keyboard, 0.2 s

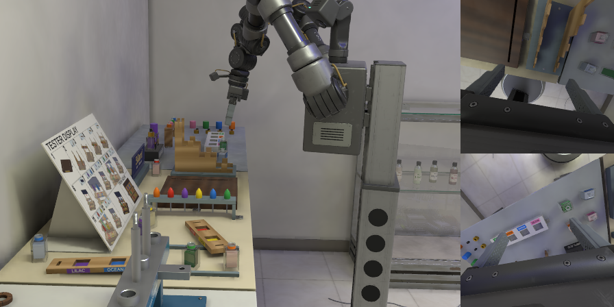R 50 226 2174, 0 100 0, -24 0 -97, 110. L 2 307 1769, -21 98 1, 2 0 100, 110. Base. Camera 529, 1 24 97, 100 -2 0

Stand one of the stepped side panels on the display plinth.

R> r1 q2 L> a3
